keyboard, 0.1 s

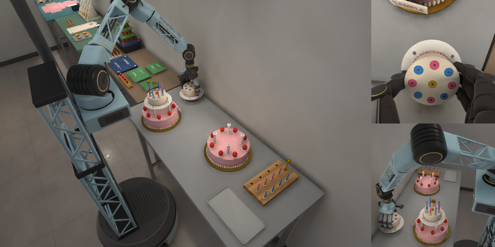R -37 988 1386, -1 100 2, -58 -2 81, 108, tips 0 -69 176, 30 54 178, 0 63 178, -30 56 178. Camera 1075, -5 69 72, 100 8 0

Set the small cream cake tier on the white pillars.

> d5 r11 s17 x16
